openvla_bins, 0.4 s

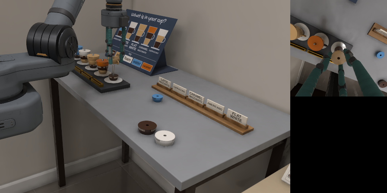R -133 -159 1179, -5 92 40, 97 -5 24, 48. Base. Camera 444, 5 -92 -39

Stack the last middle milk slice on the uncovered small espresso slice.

128 142 133 129 128 129 76 128 128 128
